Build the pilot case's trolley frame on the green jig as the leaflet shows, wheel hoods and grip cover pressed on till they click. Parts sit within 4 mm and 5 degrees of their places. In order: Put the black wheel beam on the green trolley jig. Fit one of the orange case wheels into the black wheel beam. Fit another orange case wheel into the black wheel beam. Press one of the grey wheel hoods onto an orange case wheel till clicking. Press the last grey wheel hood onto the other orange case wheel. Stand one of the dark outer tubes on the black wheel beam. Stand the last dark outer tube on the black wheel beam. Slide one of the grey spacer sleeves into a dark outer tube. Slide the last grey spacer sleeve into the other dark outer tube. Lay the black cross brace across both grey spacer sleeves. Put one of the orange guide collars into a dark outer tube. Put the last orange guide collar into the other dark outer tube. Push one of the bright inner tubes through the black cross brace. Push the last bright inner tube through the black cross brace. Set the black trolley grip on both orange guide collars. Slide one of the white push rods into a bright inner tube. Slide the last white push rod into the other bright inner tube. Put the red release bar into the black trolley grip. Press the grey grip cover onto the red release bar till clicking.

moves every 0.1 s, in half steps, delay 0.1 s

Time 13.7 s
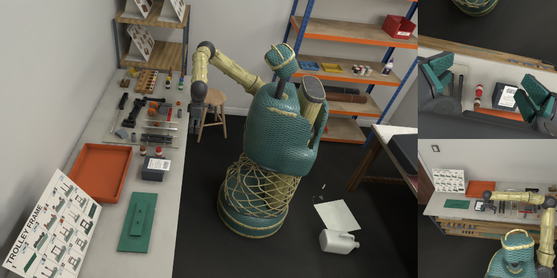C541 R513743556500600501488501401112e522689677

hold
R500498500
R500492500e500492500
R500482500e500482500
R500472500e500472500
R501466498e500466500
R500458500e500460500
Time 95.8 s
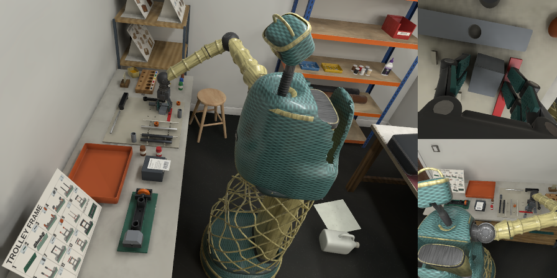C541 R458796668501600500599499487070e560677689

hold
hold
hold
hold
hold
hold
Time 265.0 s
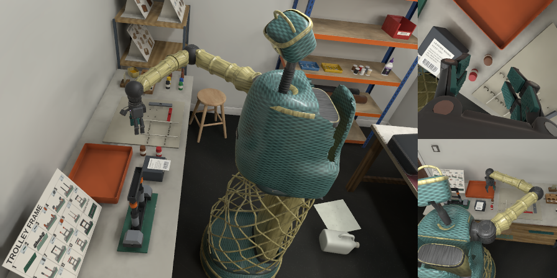C541 R434752558501600500461500592070e504688657

R483542596500528500500e548518543
R484544595502528501500e548520540
R484546595502528501500
R484550595500528500500
R484552592500528500500
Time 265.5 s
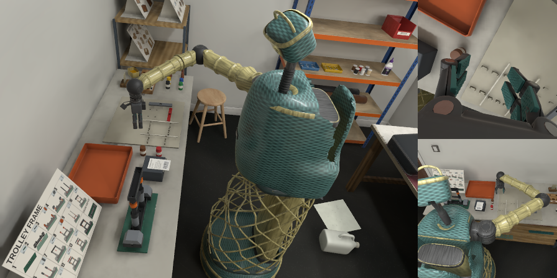C541 R429765585501600499487501599070e516693668

R485554583502524501500
R488554571502520501500
R492548545500514500500e515522507
R497536519
R500518504502502501500
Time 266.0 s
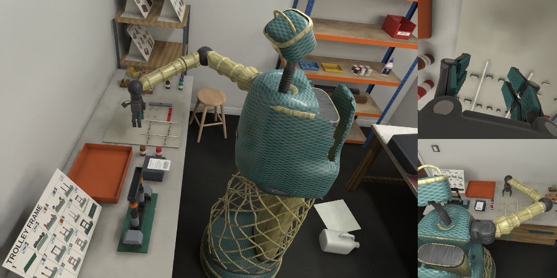C541 R427778601502600499503501600070e522697671

hold
hold
hold
hold
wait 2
R500498496
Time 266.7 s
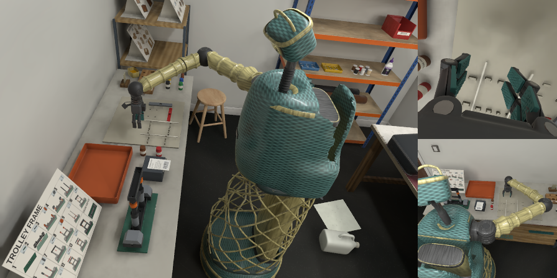C541 R427779601501600500503500600070e522697671

hold
hold
hold
R501514498500500500460
R501532498500500500460
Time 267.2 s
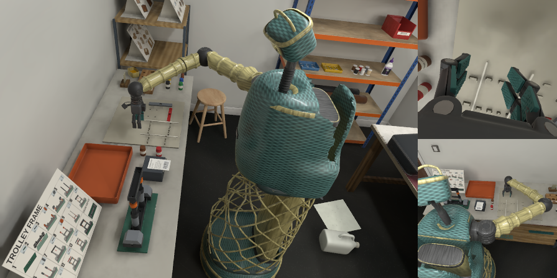C541 R427779600501600500503500600070e522697671

R501550498502500501460
R501560498501500503460
R501560498
R500552500e497528493
R500540500500500500500e498520496
